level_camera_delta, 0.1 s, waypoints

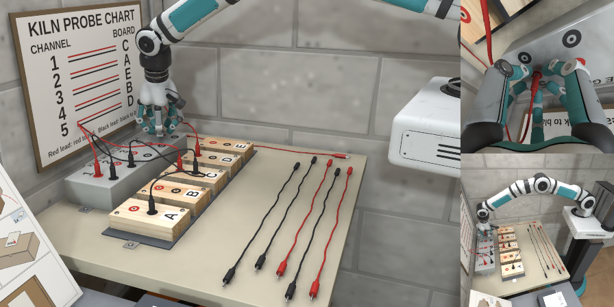R -191 384 1133, -4 97 24, -98 -9 20, 33, tips 0 -25 146, 25 -9 145, 14 19 146, -14 21 146, -26 -9 146. Base. Camera 468, 0 38 93, 100 0 0

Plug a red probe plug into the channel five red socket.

R500500500496500499506t500498500i502500501m502503501r498502500l499500501 B500500500
